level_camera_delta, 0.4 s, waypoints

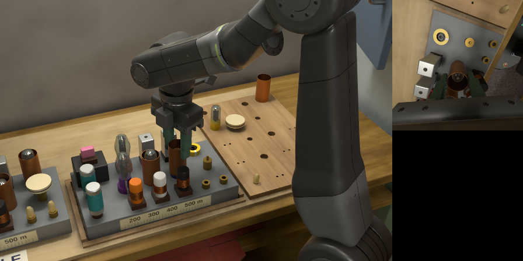R -34 648 825, 0 100 0, 71 0 -70, 39. Base. Camera 1575, 1 59 81, 100 -1 0

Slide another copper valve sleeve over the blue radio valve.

R501510499500518500490
